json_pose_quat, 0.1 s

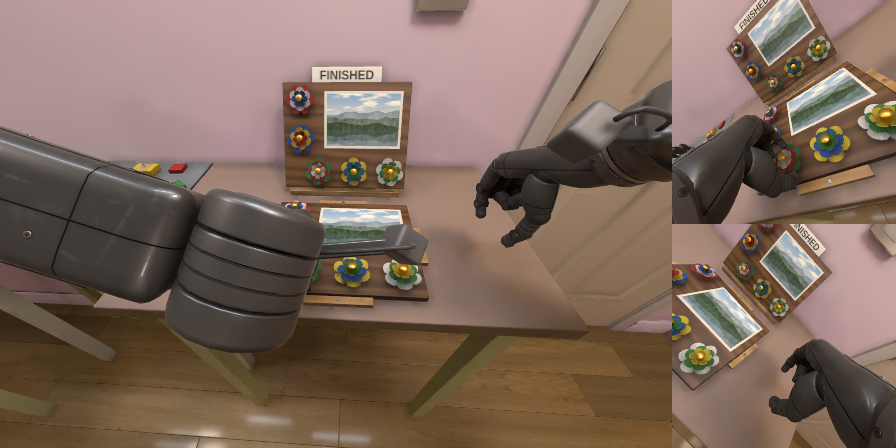R 492 -201 939, 0 0 -100, 97 24 0, 25, tips 15 19 124, 15 75 126, 6 43 74, -10 40 66, -21 39 60. L 452 64 881, 14 2 -99, -98 -17 -14, 24, tips 15 -19 124, 15 -74 125, 6 -44 74, -10 -40 66, -21 -39 59. Base. Head 3 26. Camera 239 4 1169, 73 5 -68, 5 -100 -2
{"right": {"position": [0.492, -0.201, 0.939], "rotation": [0.001, 0.618, 0.786, 0.001], "gripper": 0.025, "thumb": [0.015, 0.019, 0.124], "index": [0.015, 0.075, 0.126], "middle": [0.006, 0.043, 0.074], "ring": [-0.010, 0.040, 0.066], "little": [-0.021, 0.039, 0.060]}, "left": {"position": [0.452, 0.064, 0.881], "rotation": [0.054, -0.763, 0.643, -0.045], "gripper": 0.024, "thumb": [0.015, -0.019, 0.124], "index": [0.015, -0.074, 0.125], "middle": [0.006, -0.044, 0.074], "ring": [-0.010, -0.040, 0.066], "little": [-0.021, -0.039, 0.059]}, "base": [0.000, 0.000, 0.000], "head": [0.051, 0.449]}

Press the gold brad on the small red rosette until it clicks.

{"right": {"position": [0.492, -0.201, 0.938], "middle": [0.006, 0.043, 0.073], "ring": [-0.010, 0.041, 0.066]}, "left": {"position": [0.452, 0.062, 0.881], "rotation": [0.053, -0.754, 0.653, -0.045], "gripper": 0.025, "thumb": [0.015, -0.018, 0.124], "index": [0.015, -0.073, 0.125], "ring": [-0.010, -0.040, 0.067], "little": [-0.021, -0.039, 0.060]}, "head": [0.053, 0.449]}
